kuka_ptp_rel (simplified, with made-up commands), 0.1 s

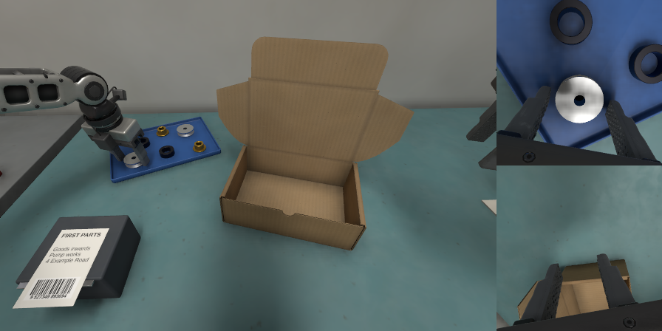R joints 113 56 -89 109 -80 99 -33, 426 -238 223, 17 -1 -99, -98 3 -17, 41. L joints 106 63 -122 85 95 -63 19, 501 407 24, 17 0 -99, -3 -100 0, 63. Torso joints 308. Base. Head 12 42. Camera 122 18 407, 73 16 -67, 21 -98 0

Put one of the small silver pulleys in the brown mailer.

R: PTP_REL {A1 0.00, A2 -0.08, A3 -0.01, A4 -0.06, A5 0.00, A6 0.01, A7 0.02}
L: PTP_REL {A1 -0.05, A2 -0.03, A3 0.01, A4 -0.09, A5 0.06, A6 0.03, A7 -0.08}
